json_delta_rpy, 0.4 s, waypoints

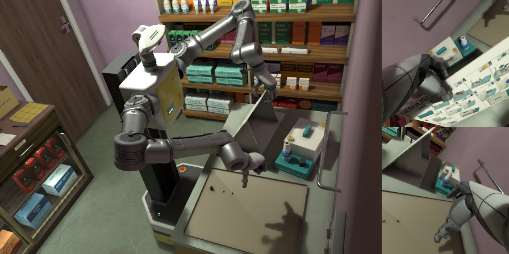R 593 -281 178, 0 0 -100, 46 89 0, 73, tips 9 -10 133, 17 111 135, 7 47 81, -11 43 72. L 537 125 256, -29 8 -95, -94 16 30, 40, tips 14 -22 134, 26 -79 135, 7 -79 135, -11 -44 71. Base. Camera 832 -1061 1168, -39 65 -65, 91 37 -18

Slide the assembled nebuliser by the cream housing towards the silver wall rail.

{"right": {"position": {"x": -0.1, "y": 0.0, "z": 0.1}, "thumb": {"thumb_x": 0.4, "thumb_y": 0.7, "thumb_z": 0.0}, "index": {"index_x": 0.0, "index_y": 1.0, "index_z": -0.1}, "middle": {"middle_x": -0.3, "middle_y": -0.1, "middle_z": -0.7}, "ring": {"ring_x": 0.0, "ring_y": 0.0, "ring_z": 0.1}}, "left": {"position": {"x": 5.3, "y": -0.9, "z": 46.6}, "thumb": {"thumb_x": 0.1, "thumb_y": -0.3, "thumb_z": 0.2}, "index": {"index_x": -0.2, "index_y": 0.3, "index_z": 0.0}, "middle": {"middle_x": 0.0, "middle_y": -0.1, "middle_z": 0.0}, "ring": {"ring_x": 0.0, "ring_y": -0.1, "ring_z": -0.2}}}
